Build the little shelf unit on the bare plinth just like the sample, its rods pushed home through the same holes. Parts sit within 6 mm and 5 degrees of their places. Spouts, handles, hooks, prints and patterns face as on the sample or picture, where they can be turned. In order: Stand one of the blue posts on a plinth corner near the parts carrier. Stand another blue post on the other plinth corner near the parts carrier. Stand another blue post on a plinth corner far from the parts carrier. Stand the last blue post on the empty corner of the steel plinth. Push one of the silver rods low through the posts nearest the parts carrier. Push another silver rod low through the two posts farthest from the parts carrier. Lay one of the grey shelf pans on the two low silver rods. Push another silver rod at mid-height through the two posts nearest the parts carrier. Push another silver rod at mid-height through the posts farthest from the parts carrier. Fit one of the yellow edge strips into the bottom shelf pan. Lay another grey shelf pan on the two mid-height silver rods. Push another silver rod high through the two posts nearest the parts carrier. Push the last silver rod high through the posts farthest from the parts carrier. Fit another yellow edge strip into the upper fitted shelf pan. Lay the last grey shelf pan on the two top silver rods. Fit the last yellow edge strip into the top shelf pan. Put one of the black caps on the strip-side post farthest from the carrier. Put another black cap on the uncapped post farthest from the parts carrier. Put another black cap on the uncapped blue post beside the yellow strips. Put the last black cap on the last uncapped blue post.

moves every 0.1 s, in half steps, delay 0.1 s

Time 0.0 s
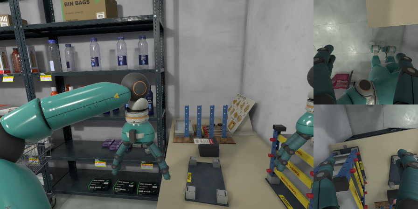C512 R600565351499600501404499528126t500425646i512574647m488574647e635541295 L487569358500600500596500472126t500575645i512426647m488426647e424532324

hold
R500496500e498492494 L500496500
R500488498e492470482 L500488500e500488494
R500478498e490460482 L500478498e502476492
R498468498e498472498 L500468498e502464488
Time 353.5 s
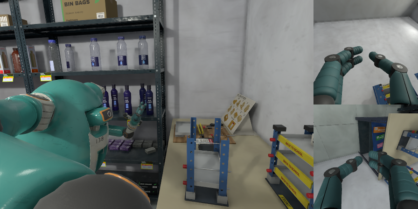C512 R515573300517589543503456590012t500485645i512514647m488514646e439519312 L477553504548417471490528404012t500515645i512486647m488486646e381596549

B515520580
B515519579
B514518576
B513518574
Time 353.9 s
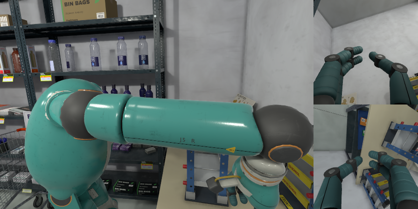C512 R552573339506589545482456588012t500485645i512514647m488514646e476519333 L468553528554417483513528405012t500515645i512486647m488486646e363596550

B513517569
B512515562
R500500500 B510513554
B509511546
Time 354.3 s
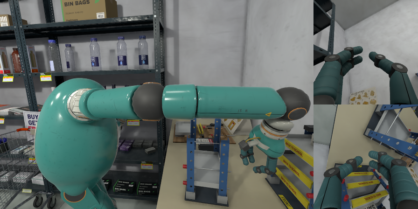C512 R575573377497589545465457583012t500485645i512514647m488514646e502519356 L457553546556417494531527409012t500515645i512486647m488486646e350596547

B507508537
B505506527
B503504517
B502502508
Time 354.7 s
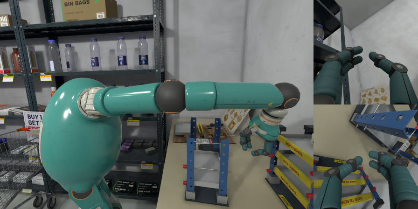C512 R583573395493589545458457580012t500485645i512514647m488514646e512519368 L450553553556417499539527412012t500515645i512486647m488486646e343596545

B502500506
B504499513
B508499525
B511499536
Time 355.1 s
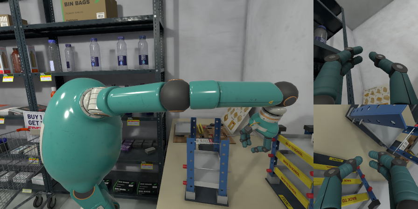C512 R586572400492589545456456578012t500485645i512514647m488514646e514519370 L448553554556417501541527413012t500515645i512486647m488486646e343596544

B514499545
B517499553
B519499560
B521499566
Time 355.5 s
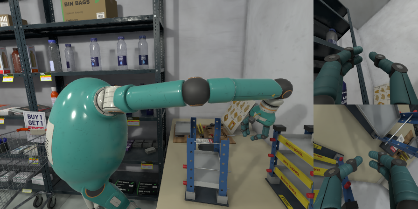C512 R601573433485589543443456570012t500485645i512514647m488514646e537519393 L440553562555417510555527421012t500515645i512486647m488486646e337596533

B523499572
B523499575
B524499578
B525500581
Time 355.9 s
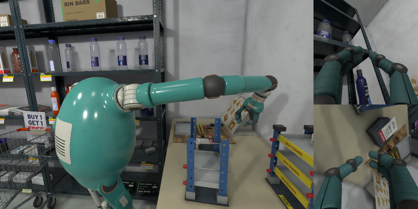C512 R613573481475589539429456555012t500485645i512514647m488514646e559519427 L427553570552417522571527436012t500515645i512486647m488486646e333596519

B525500580
B524499578
B523499575
B522499571
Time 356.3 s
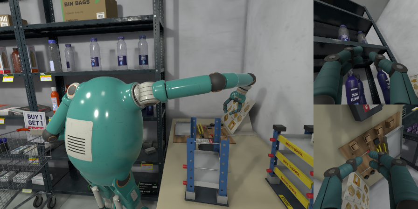C512 R613573532467589532418456537012t500485645i512514647m488514646e573519467 L411553575545417534585528454012t500515645i512486647m488486646e332596503

B520499565
B518499559
B516499551
B513499542
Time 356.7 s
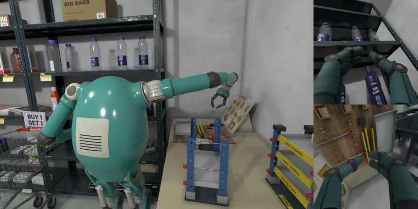C512 R605573571462589525413457522012t500485645i512514647m488514646e577519500 L398553576538417541591527470012t500515645i512486647m488486646e334596491

B510499533
B507499523
B504500513
hold
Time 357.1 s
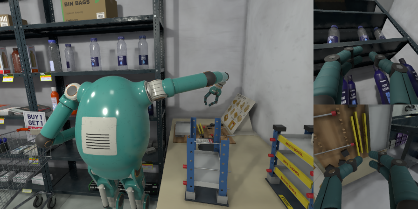C512 R600573586460589522411457515012t500485645i512514647m488514646e578519513 L393553576535417544593527477012t500515645i512486647m488486646e335596486

hold
hold
hold
hold
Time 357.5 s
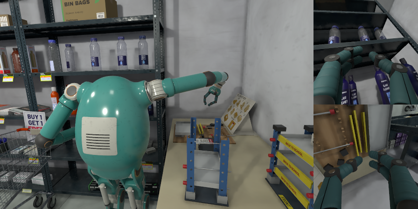C512 R599573586460589522411456515012t500485645i512514647m488514646e577519513 L393553576535417544593527477012t500515645i512486647m488486646e335596486

hold
hold
R498514502
R494534506500500498500
R490556512498498496500
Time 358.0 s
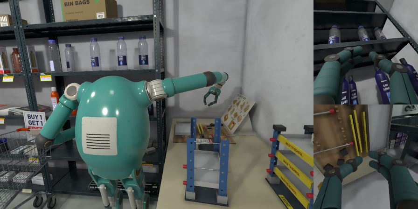C512 R599575586460589522411457515012t500485645i512514647m488514646e578520513 L393553576535417544594527477012t500515645i512486647m488486646e335596486

R488572514
R486584516498498496500
R484590518500498494500
R482592518500496494500
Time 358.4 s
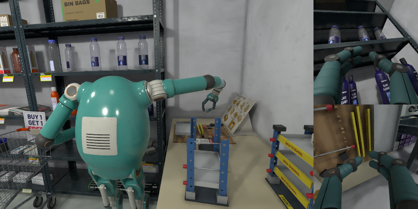C512 R596591590463590521410460514012t500485645i512514647m488514646e577527516 L393553576535417544594527477012t500515645i512486647m488486646e335596486

R484590516498496496500e491536526
R486588516498498496500
R488576516500498494500
R490558512
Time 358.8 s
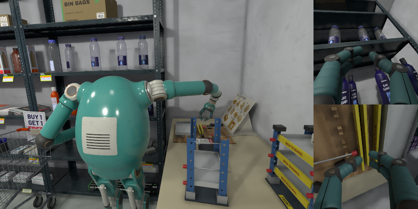C512 R593608593465592519408462512012t500485645i512514647m488514646e576533521 L393553576535417544594527477012t500515645i512486647m488486646e335596486

R494538508500500498500
R498520504
R500506500
hold
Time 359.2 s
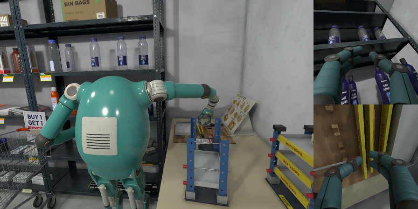C512 R592618595466592519408464512012t500485645i512514647m488514646e574539523 L393553576535417544594527477012t500515645i512486647m488486646e335596486

hold
hold
R500510500
R498522500
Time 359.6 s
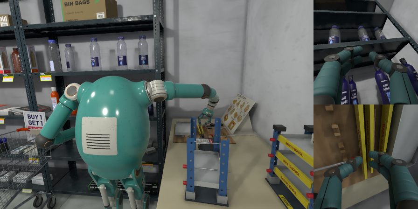C512 R592618595466592519407464512012t500485645i512514647m488514646e574539523 L393553576535417544594527477012t500515645i512486647m488486646e335596486

R496526500
R498524500500500498500
R498522502
R496520502
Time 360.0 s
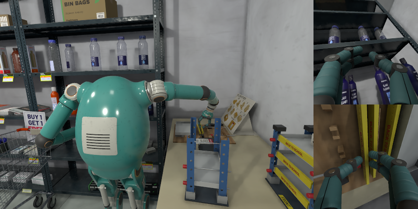C512 R591624595467593519407465512012t500485645i512514647m488514646e573542524 L393553576535417544594527477012t500515645i512486647m488486646e335596486

hold
hold
hold
Rt500504500i500496500m500495500
hold
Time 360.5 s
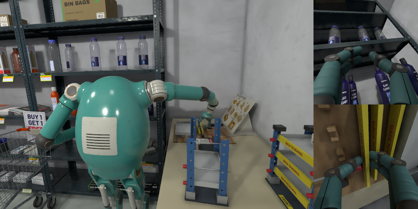C512 R591625595467593519407465512011t500485645i512512646m488514647e573543525 L393553576535417544594527477012t500515645i512486647m488486646e335596486

Rt500504500
Rt500501500i500501500m500499500
Rt500504498i500498499m500497499
Rt500508496i500495497m500494497
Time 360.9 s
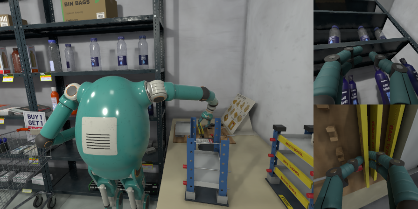C512 R591625595467593519407465512007t500487646i512511646m488512647e573543525 L393553576535417544594527477012t500515645i512486647m488486646e335596486

Rt500510495i500492497m500492496
hold
Rm500492497
hold
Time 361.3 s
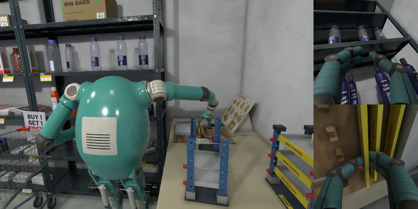C512 R591625595467593519407465512004t500489644i512510646m488511646e573543525 L393553576535417544594527477012t500515645i512486647m488486646e335596486

Rt500507497i500494498m500494498
Rt500505498i500495498m500495498
hold
R502494502t500510496i500491497m500491497
R500482502498500496500t500517492i500487494m500486494
R500474500498500488500i500486494
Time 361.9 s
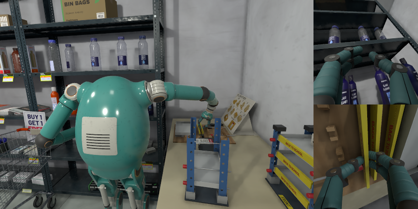C512 R591624595468593518407466512004t500489645i512509646m488510646e574542524 L393553576535417544594527477012t500515645i512486647m488486646e335596486

R498472500495500478500t500518491i500486494m500485494e512448482
R496476500495498472500t500517491i500487494m500487494
R496476500495498470500
R496480498495500470500
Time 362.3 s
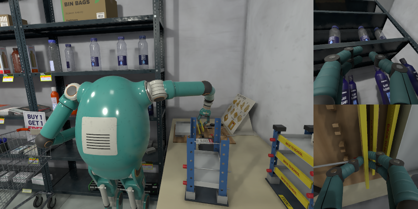C512 R591618595487598515402485512003t500489645i512509646m488509646e576531520 L393553576535417544594527477012t500515645i512486647m488486646e335596486

R496480500495500472500
R498486502497500480500
hold
hold
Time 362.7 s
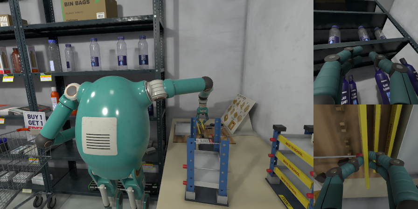C512 R591615595501599514401500512003t500489645i512509645m488509646e576526519 L393553576535417544594527477012t500515645i512486647m488486646e335596486

R500500500
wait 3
R500502498
hold
hold
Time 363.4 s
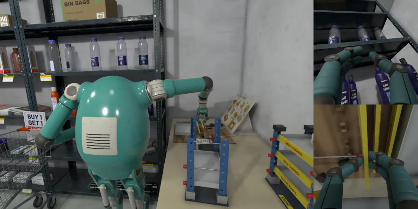C512 R591615595501599514401499512003t500489645i512509645m488509646e576527519 L393553576535417544594527477012t500515645i512486647m488486646e335596486

hold
R490484496498496500500
R478466491498492500500
R464442485498486502500
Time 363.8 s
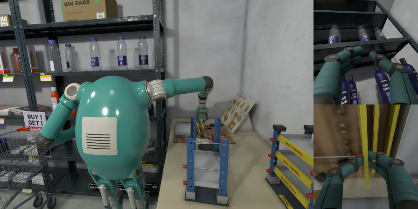C512 R589612594501599513400499509003t500489645i512509645m488509646e577524518 L393553576535417544594527477012t500515645i512486647m488486646e335596486

R454424481498482506500
R447414477498480506500t500518491i500486494m500487494e503450466
R443412477498478506500t500521489i500484493m500485493e501452464
R443410477498478506500t500523487i500482491m500483491
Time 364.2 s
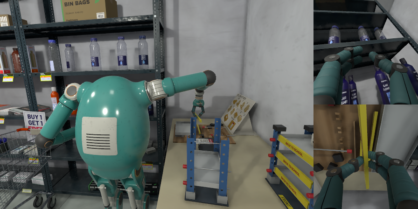C512 R579597590496599512400497497003t500489645i512509646m488509646e578517512 L393553576535417544594527477012t500515645i512486647m488486646e335596486

R443410477498478506500t500524486m500482491
R445410477498478506500
R445412477496478506500
R445412477496478506500
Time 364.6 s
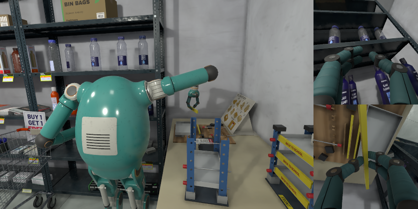C512 R565574584490599509403492478002t500489644i512509645m488509646e578509503 L393553576535417544594527477012t500515645i512486647m488486646e335596486

R445412479498478506500
R447414479498478506500
R452422481498480504500
R462440485498486504500
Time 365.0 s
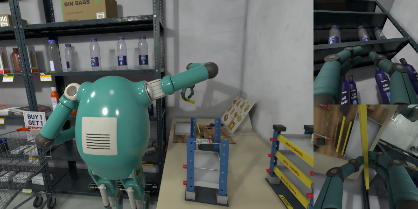C512 R554556579486599506408489463002t500489644i512509645m488509646e577505501 L393553576535417544594527477012t500515645i512486647m488486646e335596486

R476460491498490504500t500521488i500483492m500484493
R488480496t500516492i500487494m500488495
R496494500
hold
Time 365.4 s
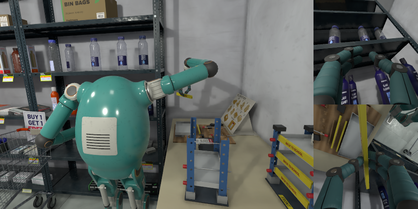C512 R551550577484599505410487459003t500489644i512509645m488509646e576504502 L393553576535417544594527477012t500515645i512486647m488486646e335596486

hold
B499500498
B497502491
B493504481
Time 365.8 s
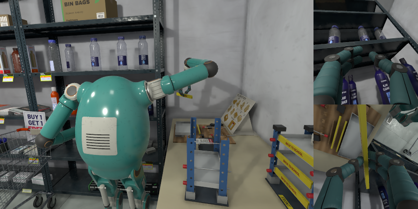C512 R551550576484599505409487460003t500489645i512509645m488509646e576504500 L394553576535417544593527476012t500515645i512486647m488486646e335596487

B489507470
B486509461
B484511452
B481513445
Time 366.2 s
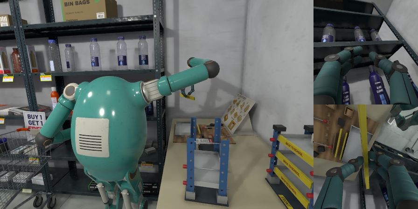C512 R555550558484599507405487470003t500489645i512509645m488509646e571504480 L398553576540417539590527466012t500515645i512486647m488486646e330596494

B478515437
B477516432
B475517427
B474518423
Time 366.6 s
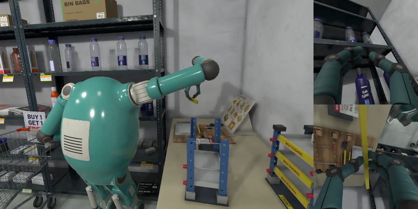C512 R557550525486599510401487490003t500489645i512509645m488509646e557504445 L407553575547417530581527449012t500515645i512486647m488486646e323596508

B473518421
B473519419
B473519419
B474519423
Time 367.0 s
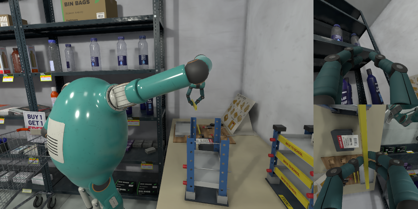C512 R550550487489598513402487514003t500489644i512509645m488509646e531504409 L417553571553417518567527431012t500515645i512486647m488486646e320596527

B475518425
B476517429
B478515436
B480513442
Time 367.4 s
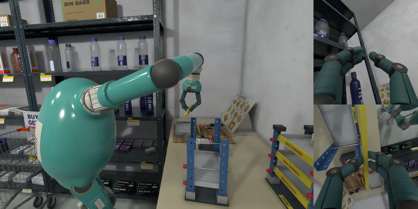C512 R536550455492598515407487535003t500489644i512509645m488509646e501504384 L424553566556417507550527418012t500515645i512486647m488486646e320596543

R502502502498500500500 B482511448
B485509457
R502500500 B489507467
B492505477
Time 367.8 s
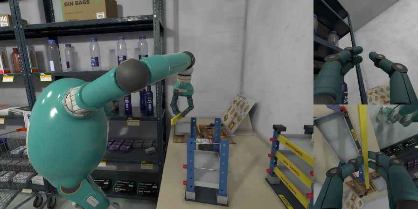C512 R525550437494599516413487547003t500489644i512509645m488509646e481504371 L428553562556417499539527412012t500515645i512486647m488486646e322596553

B495503487
hold
hold
hold
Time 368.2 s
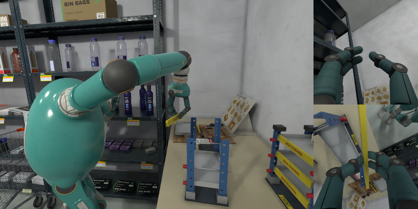C512 R523550434494599516414487549003t500489644i512509645m488509646e477504369 L429553561556417498537527411012t500515645i512486647m488486646e322596555

hold
hold
R502516502500496500500
R508538506500492502500
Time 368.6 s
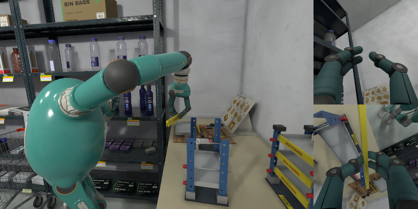C512 R523551434494599516413487548003t500489644i512509645m488509646e477504369 L429553561556417498537527411012t500515645i512486647m488486646e322596555

R514562510502488504500
R520580511502486504500
R522592513502484504500
R522596515502482504500
